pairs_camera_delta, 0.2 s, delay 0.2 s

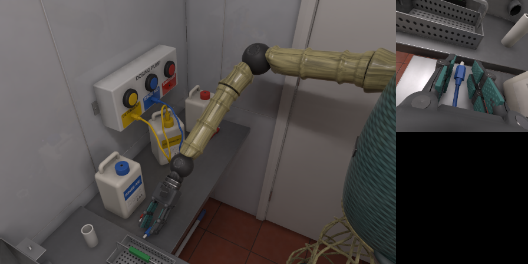R -162 320 987, -45 87 -17, -83 -35 43, 34. Camera 898, 0 -78 -63

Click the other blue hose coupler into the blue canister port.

position x=+0 y=+1 z=+0 rotation rx=-0.1 ry=+0.2 rz=+0.2 grip=-34
